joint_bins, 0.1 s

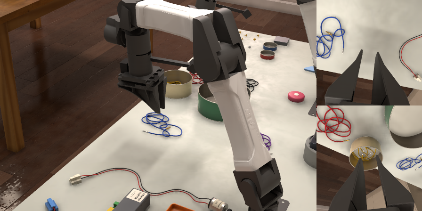R joints 17 21 72 77 83 -30, 411 -193 151, 13 16 -98, -74 67 1, 22. L joints 17 28 67 88 87 20, 377 175 136, -7 -4 -100, -5 100 -3, 22. Camera -152 1158 785, 41 -76 -50, -88 -48 1

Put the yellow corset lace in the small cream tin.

done
